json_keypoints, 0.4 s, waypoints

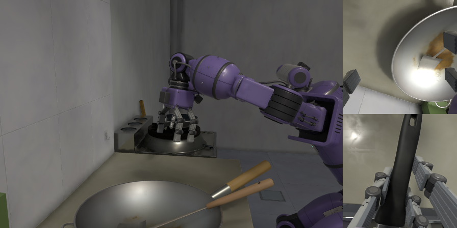R 744 -3 187, 1 56 -83, 100 2 3, 28. L 601 451 254, 11 14 -98, -76 64 0, 128. Camera 336 1398 532, 26 -94 -20, -96 -27 1
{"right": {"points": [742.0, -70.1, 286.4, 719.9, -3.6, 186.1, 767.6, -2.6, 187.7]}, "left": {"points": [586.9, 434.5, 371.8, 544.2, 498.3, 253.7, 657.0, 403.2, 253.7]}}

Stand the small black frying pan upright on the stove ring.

{"right": {"points": [762.4, -188.6, 280.4, 738.4, -127.7, 179.3, 757.7, -122.5, 179.9]}, "left": {"points": [586.5, 433.9, 373.8, 544.2, 497.7, 255.5, 657.1, 402.5, 256.0]}}
